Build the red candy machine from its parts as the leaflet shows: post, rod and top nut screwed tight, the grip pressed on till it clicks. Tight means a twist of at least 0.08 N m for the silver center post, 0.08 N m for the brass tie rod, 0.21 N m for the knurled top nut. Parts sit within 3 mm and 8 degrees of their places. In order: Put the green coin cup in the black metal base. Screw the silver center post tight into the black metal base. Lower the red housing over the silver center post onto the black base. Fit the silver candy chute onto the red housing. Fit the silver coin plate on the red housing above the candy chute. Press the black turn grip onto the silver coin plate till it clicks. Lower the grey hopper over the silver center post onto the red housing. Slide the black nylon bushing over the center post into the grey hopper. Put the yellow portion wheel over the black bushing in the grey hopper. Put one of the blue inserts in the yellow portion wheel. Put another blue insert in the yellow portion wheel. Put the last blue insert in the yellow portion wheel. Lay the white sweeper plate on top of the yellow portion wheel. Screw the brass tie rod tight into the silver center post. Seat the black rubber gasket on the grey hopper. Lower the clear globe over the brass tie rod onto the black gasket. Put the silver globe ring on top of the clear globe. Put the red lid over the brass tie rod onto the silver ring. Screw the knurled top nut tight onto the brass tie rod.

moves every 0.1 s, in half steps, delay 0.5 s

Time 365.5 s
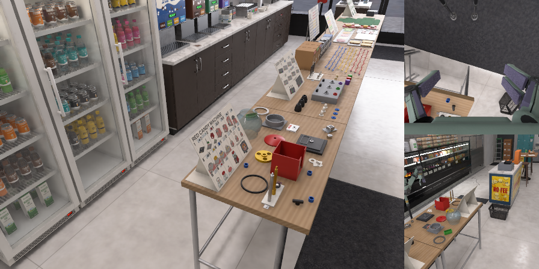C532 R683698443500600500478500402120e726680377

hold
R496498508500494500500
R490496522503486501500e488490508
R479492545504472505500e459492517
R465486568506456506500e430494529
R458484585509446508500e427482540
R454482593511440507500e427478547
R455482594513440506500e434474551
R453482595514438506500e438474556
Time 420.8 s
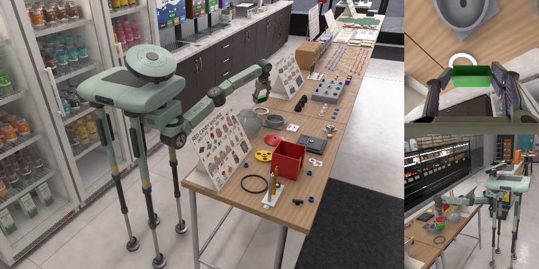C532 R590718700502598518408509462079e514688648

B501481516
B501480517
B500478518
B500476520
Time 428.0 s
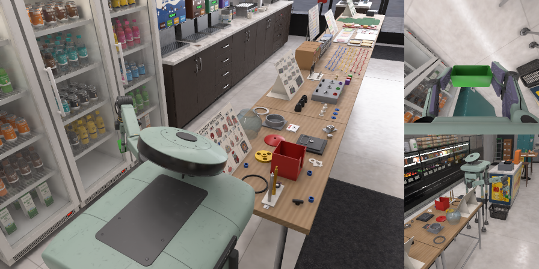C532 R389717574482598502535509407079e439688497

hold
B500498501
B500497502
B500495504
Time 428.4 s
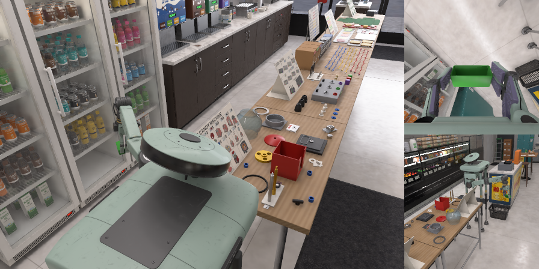C532 R388717571482598502537509407079e439688495

B500493506
B500491507
B500489508
B500488510
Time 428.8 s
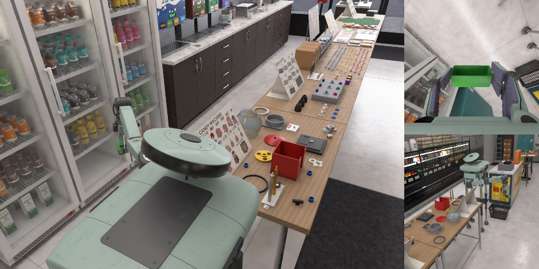C532 R388718571482598502537509408079e439688494

B500487512
B500485513
B500482514
B501481515
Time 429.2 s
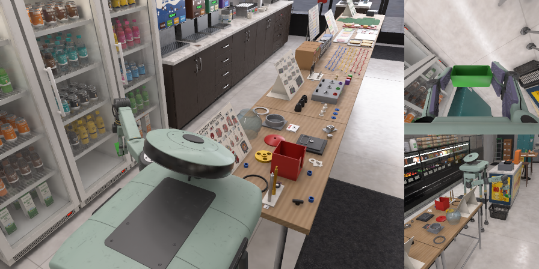C532 R388718567482598502539509408079e440688492

B501480517
B500478518
B500476519
B500474521
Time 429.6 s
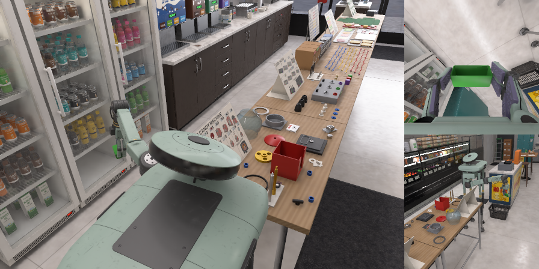C532 R386718561482598501542509410079e442688488

B501473522
B501472523
B501471524
B501469526
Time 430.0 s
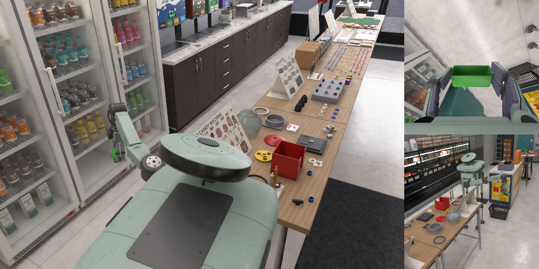C532 R385718552482598500547509412079e445688482

B501467527
B501466528
B500465529
B501464530
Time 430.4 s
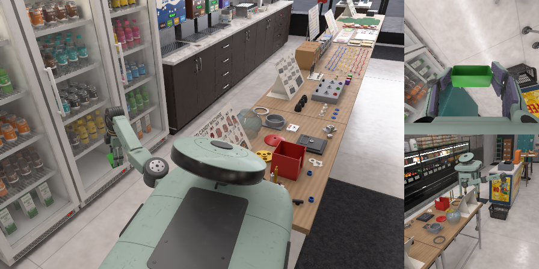C532 R385718541482598499553509415079e448688475

B501462531
B501461531
B501460533
B501459534
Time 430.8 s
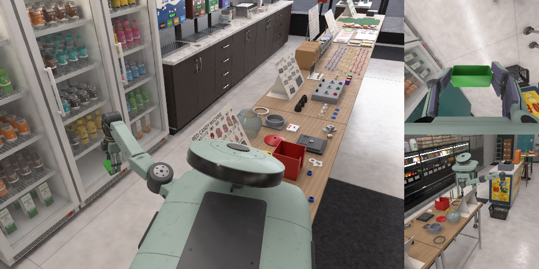C532 R385718525482598497560509421079e454688466

B501459534
B501457535
B502457535
B502456536
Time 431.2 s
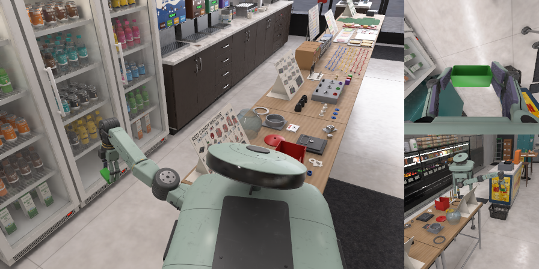C532 R387717509482598496567509427079e461688457

B502454537
B501453538
B501453538
B502454538
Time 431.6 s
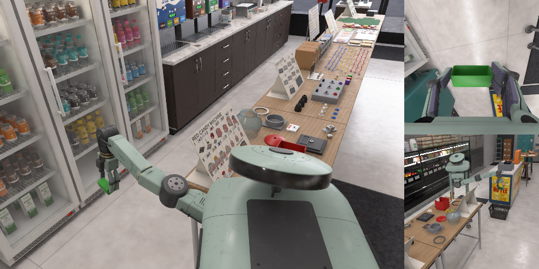C532 R390717494483598494574509433079e469688448

B502453540
B502452540
B501451540
B502452539
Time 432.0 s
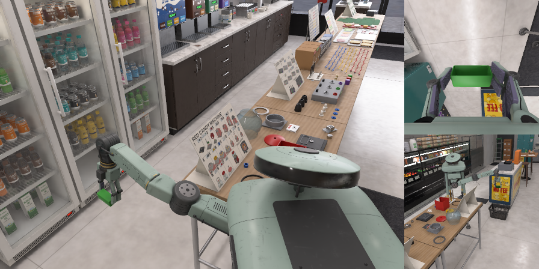C532 R396717474484598492581509442079e479688439

B502452539
B502452540
B501452540
B502452539
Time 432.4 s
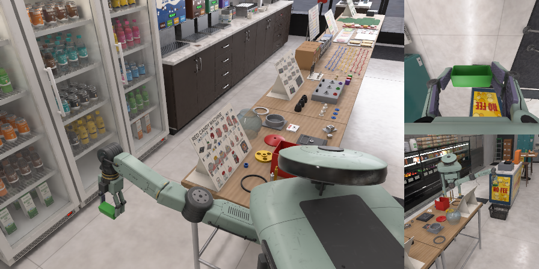C532 R405717456485598490588509452079e491688430

B502451540
B502452539
B501451540
B501451540
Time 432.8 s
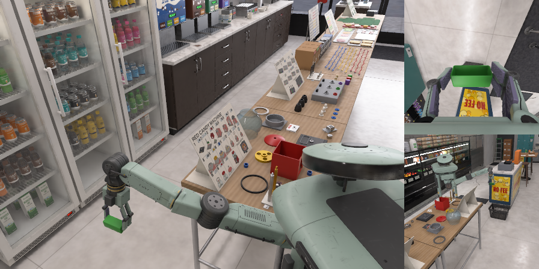C532 R415718439486598488592509463079e503688424

B502452539
B502454538
B502454538
B501454538
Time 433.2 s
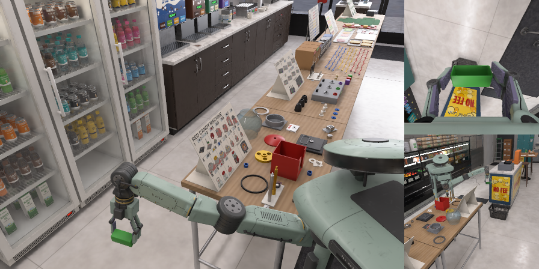C532 R425718425487598487596509472079e517688418

B501454537
B502455537
B502456536
B502457536
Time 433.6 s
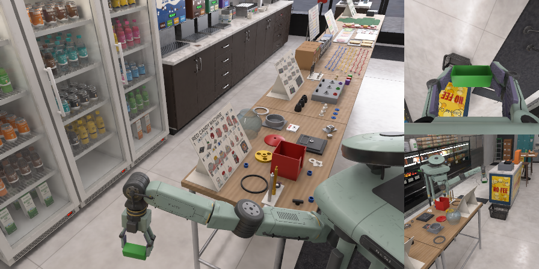C532 R438718411489598486598509483079e530688415

B501459534
B501459534
B501459533
B501460532
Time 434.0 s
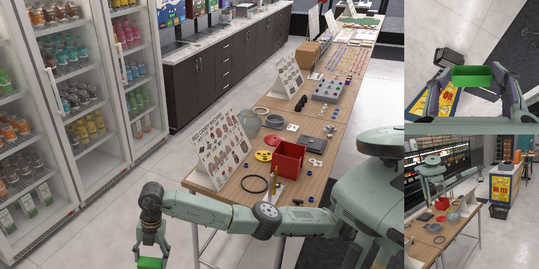C532 R455718398491598484600509496079e544688413

B501461532
B501463531
B501464530
B501465528
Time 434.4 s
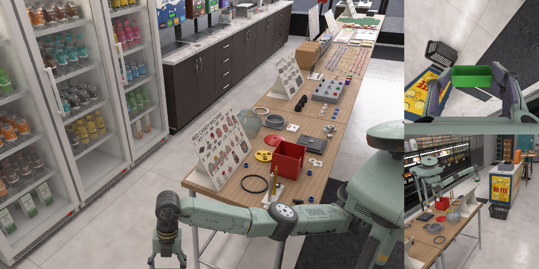C532 R467717389492598484600509504079e556688412

B501466527
B501468526
B501469526
B500471524
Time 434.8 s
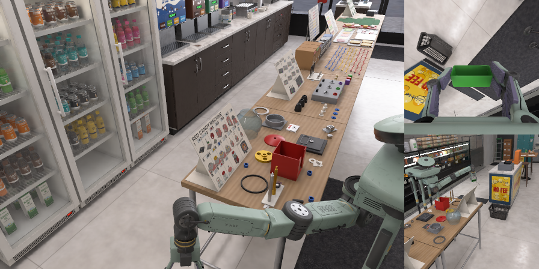C532 R482718381494598483599509514079e567688413

B500473523
B500474521
B501475520
B501477519
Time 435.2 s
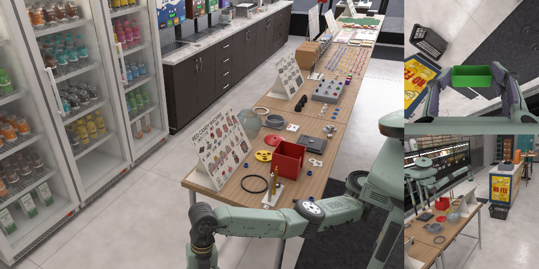C532 R493717377495598483597509521079e577688414

B501479518
B500480517
B500482515
B500483513
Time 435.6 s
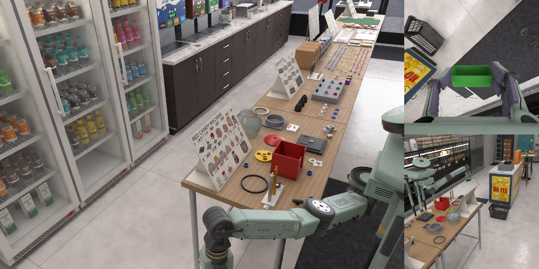C532 R504717373496598482596509528079e585688416

B500485512
B500487510
B500489509
B500491507
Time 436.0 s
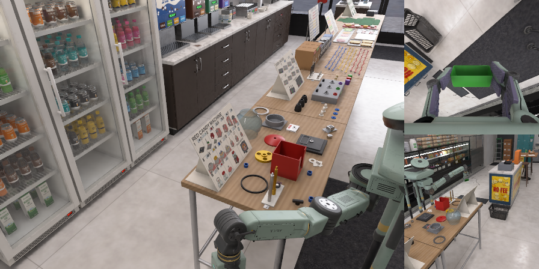C532 R511717370497598482594509532079e590688417

B500493506
B500494505
B500496504
hold
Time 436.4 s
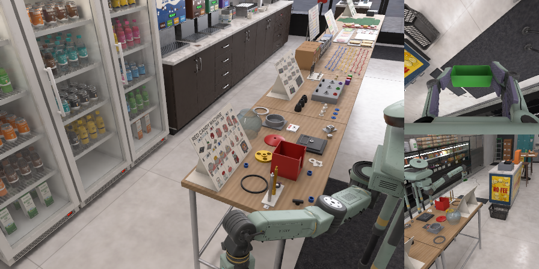C532 R517717369497598482593509535079e594688418

hold
hold
B499498500
B494493500
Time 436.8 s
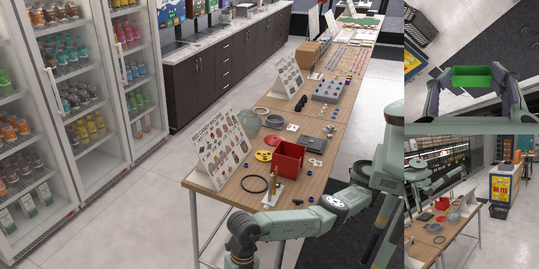C532 R519717369498598482593509536079e596688419

B487486500
B480479500
B475472500
B470467500
